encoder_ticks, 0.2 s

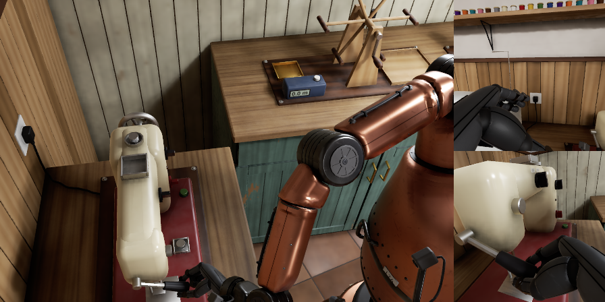R joints -14 97 14 58 63 -78 25, 652 -1 101, 83 0 -56, -1 -100 -1, 3, tips 13 28 104, 14 51 106, 5 37 61, -8 34 55. L joints 5 10 -18 145 -38 -49 52, 468 213 387, 53 -61 -59, -84 -49 -25, 81, tips 13 10 103, 18 -89 104, 3 -89 105, -11 -90 102. Torso joints 373. Camera 628 430 979, -11 -68 -73, -99 16 0
1885,3152,2207,2706,2763,1160,2334,3,13,28,104,14,51,106,5,37,61,-8,34,55,2110,2160,1838,3698,1617,1489,2644,81,13,10,103,18,-89,104,3,-89,105,-11,-90,102,373

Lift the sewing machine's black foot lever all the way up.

1884,3145,2208,2716,2766,1155,2333,0,17,58,88,20,17,86,5,37,58,-8,34,52,2111,2158,1837,3701,1615,1488,2644,81,13,10,103,18,-89,104,3,-89,105,-11,-90,102,373
